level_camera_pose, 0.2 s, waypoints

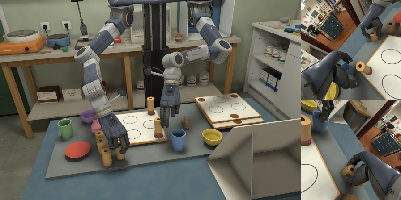R -136 585 696, 0 100 0, 64 0 -77, 26, tips 15 25 124, 24 66 125, 6 67 125, -10 40 63, -21 39 57. L 47 528 796, 0 100 0, 18 0 98, 67, tips 15 -6 125, 24 -88 126, 6 -88 125, -10 -42 61, -22 -39 55. Base. Camera 649, -2 48 88, 100 3 0
R466646424500600500564500423026t500500500i500500500m500500500r500500500l500500500 L512632449500600500518500598067t500500500i500500500m500500500r500500500l500500500 B500500500

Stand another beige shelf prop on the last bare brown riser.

R465643427500600501564501423012t501512497i499494499m500494498r500500498l500501499 L522631447500600499517501599070t500502500i500499500m500499500r500500503l500500501
